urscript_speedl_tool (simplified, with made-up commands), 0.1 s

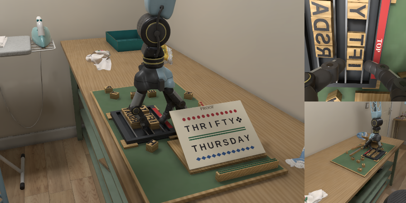R 9 435 823, 2 100 2, 93 -2 36, 34, tips 0 -30 176, 30 104 172, 0 26 179, -30 104 172. Camera 484, 0 41 91, 100 -1 0

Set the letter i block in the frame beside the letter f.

speedl(in_tool([0.002, 0.004, -0.095, 0.00, 0.00, 0.00]), a=5)
rq_move(182)
set_thumb([0.000, -0.036, -0.001])
set_index([0.000, 0.067, -0.041])
set_middle([0.000, 0.034, -0.005])
set_ring([0.000, 0.062, -0.041])
